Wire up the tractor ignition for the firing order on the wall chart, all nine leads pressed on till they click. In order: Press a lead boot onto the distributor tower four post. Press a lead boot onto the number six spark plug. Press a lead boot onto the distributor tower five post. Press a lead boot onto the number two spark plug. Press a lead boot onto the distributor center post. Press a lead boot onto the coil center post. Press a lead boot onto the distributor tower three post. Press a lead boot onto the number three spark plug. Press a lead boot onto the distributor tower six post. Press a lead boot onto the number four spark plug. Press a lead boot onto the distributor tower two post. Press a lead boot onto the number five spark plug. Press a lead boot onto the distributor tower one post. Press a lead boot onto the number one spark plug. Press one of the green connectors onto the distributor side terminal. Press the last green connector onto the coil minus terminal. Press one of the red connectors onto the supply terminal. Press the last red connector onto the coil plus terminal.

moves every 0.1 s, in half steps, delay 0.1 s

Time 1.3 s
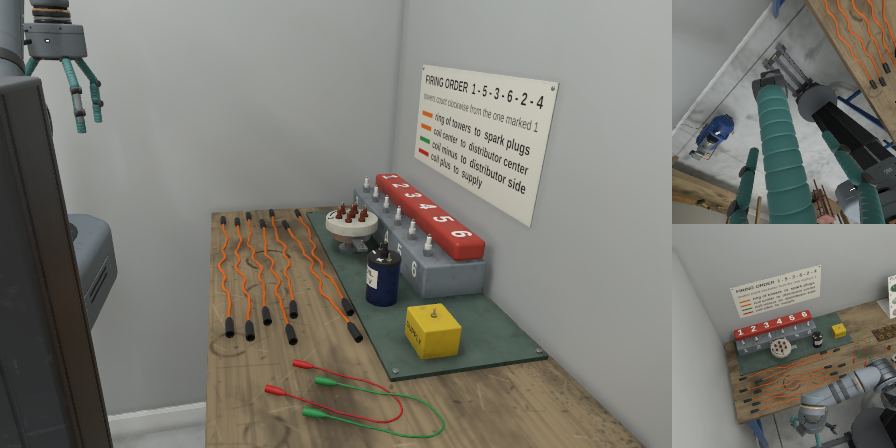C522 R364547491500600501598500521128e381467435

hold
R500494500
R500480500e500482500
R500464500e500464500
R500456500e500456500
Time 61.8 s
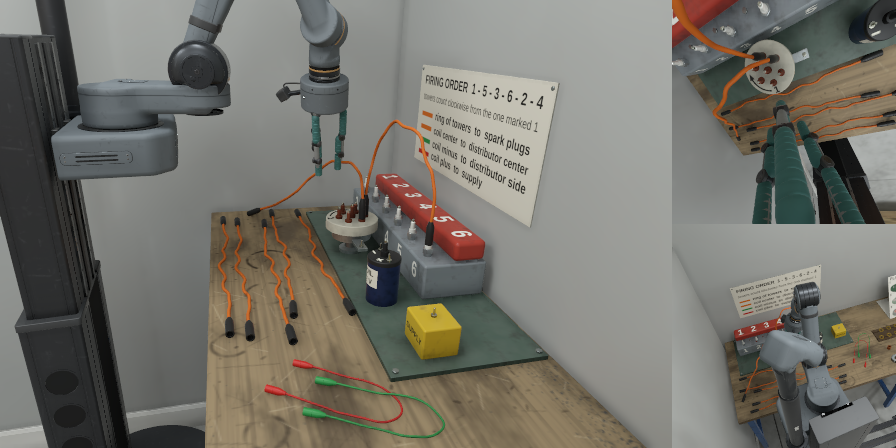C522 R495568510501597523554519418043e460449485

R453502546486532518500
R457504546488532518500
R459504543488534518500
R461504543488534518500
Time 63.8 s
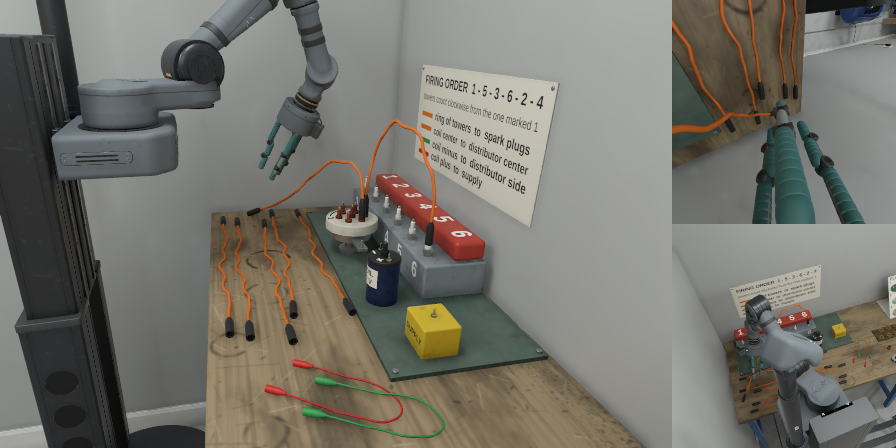C522 R457587561454588512437478425043e469468535

R471562572503534512500
R470566570503532508500
R478564551502524504500
R484560532504516501500
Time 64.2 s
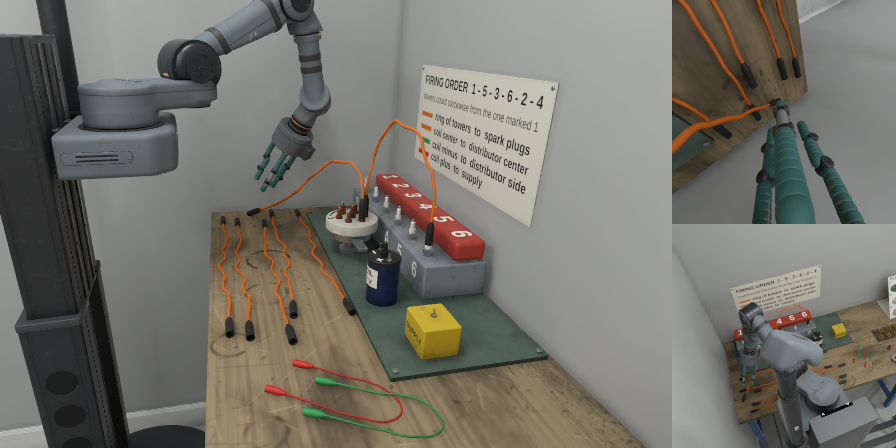C522 R451601576451584524424472442043e472481545

R494546517
R499534506
R500518500
hold
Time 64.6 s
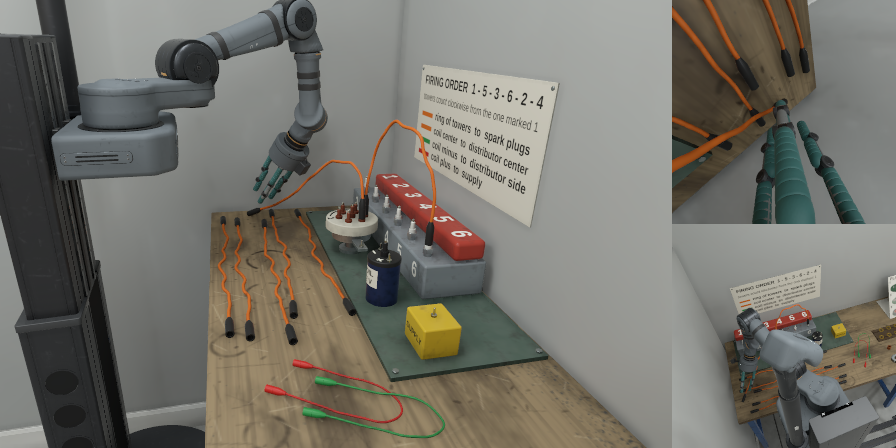C522 R449610579452583528421472445043e474491549

hold
hold
R489512507500498502490
R477524513503496506500
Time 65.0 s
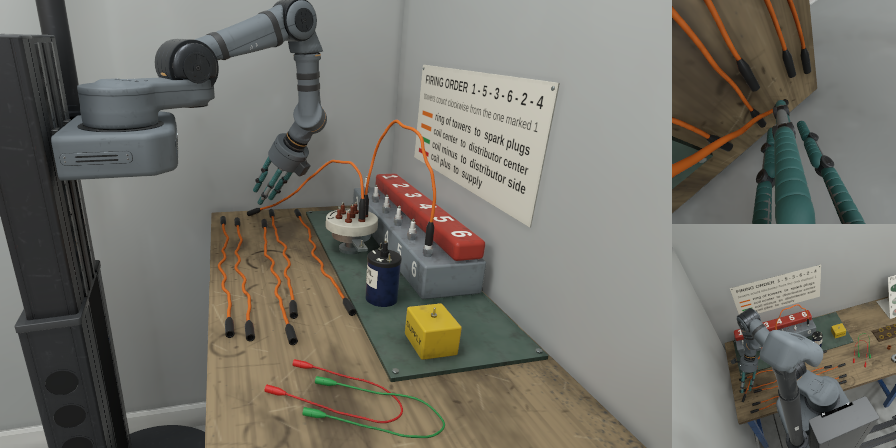C522 R449610579452583528421473445043e474492550

R472532516503494508500
R474534515505494507500
R475536513505494505500
R479536511
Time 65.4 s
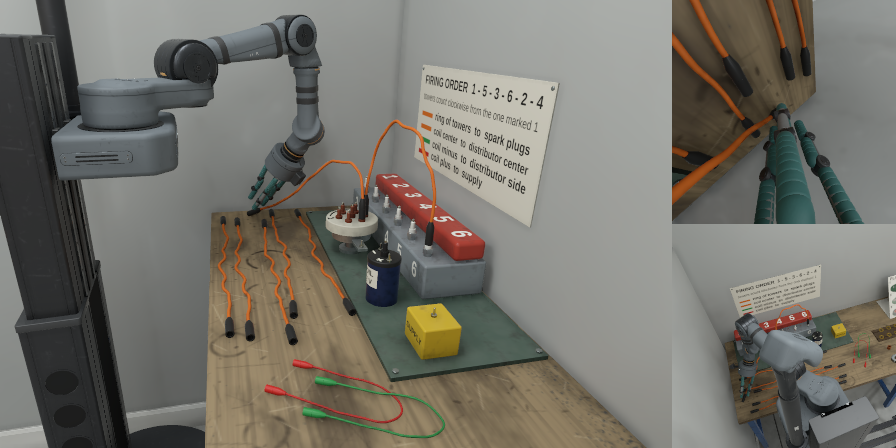C522 R443617582446580528425470441033e474500553

R483528508500500502500
R489520505
R496510502
hold
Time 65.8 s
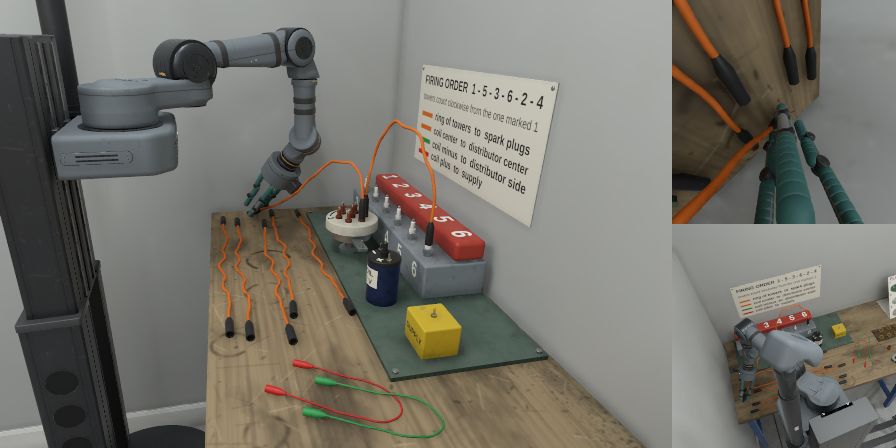C522 R440623584445579527426469440033e473507556

hold
R500500500500500500477
hold
hold
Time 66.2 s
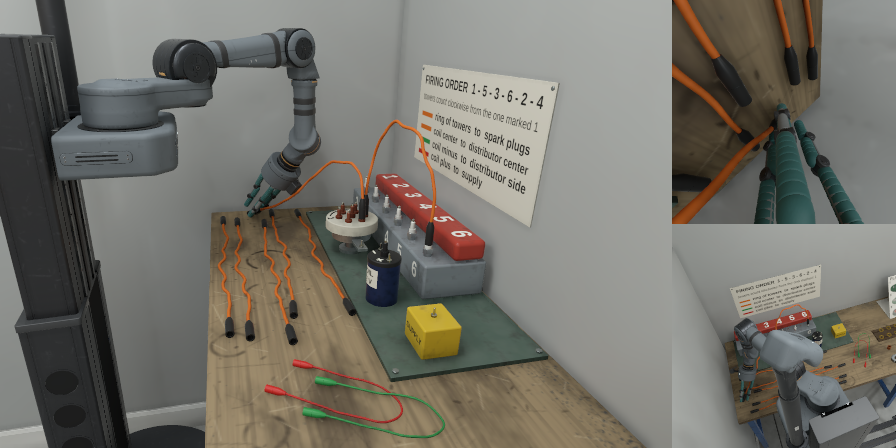C522 R440623584445579528426469440033e473507556

hold
hold
hold
hold
